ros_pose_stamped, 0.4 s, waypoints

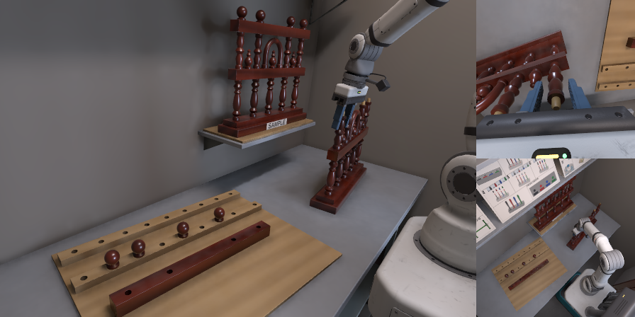R 426 -205 286, 14 -1 -99, 12 99 1, 42. Base. Camera 94 684 494, 59 -72 -36, -76 -65 6
pose: {position: {x: 0.4262, y: -0.2051, z: 0.2856}, orientation: {x: 0.062, y: 0.996, z: -0.001, w: 0.071}}
gripper: {position: 0.0425}
base: {forward: 0.0000, left: 0.0000, turn_left: 0.000}

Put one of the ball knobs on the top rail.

pose: {position: {x: 0.4263, y: -0.2051, z: 0.2919}, orientation: {x: 0.062, y: 0.996, z: -0.001, w: 0.071}}
gripper: {position: 0.0478}
